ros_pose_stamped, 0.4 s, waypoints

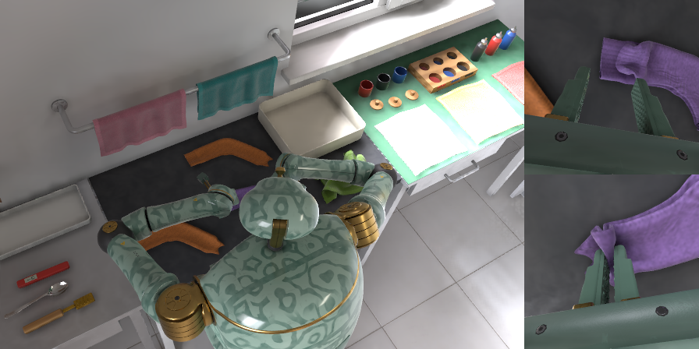R 381 -232 16, 1 0 -100, 89 46 0, 7. L 438 -19 79, 43 -19 -88, -13 -98 15, 45. Base. Camera -289 329 1451, 46 -32 -83, -49 -87 6
right_pose: {position: {x: 0.3807, y: -0.2319, z: 0.0158}, orientation: {x: 0.519, y: 0.855, z: 0.001, w: 0.003}}
right_gripper: {position: 0.0071}
left_pose: {position: {x: 0.4383, y: -0.0195, z: 0.0790}, orientation: {x: 0.969, y: -0.047, z: 0.225, w: 0.087}}
left_gripper: {position: 0.0454}
base: {forward: 0.0000, left: 0.0000, turn_left: 0.000}

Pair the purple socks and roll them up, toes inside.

right_pose: {position: {x: 0.3812, y: -0.2318, z: 0.0124}, orientation: {x: 0.519, y: 0.855, z: 0.000, w: 0.003}}
right_gripper: {position: 0.0074}
left_pose: {position: {x: 0.3838, y: -0.0388, z: 0.0761}, orientation: {x: 0.975, y: 0.081, z: 0.011, w: 0.205}}
base: {forward: 0.0000, left: 0.0001, turn_left: 0.000}
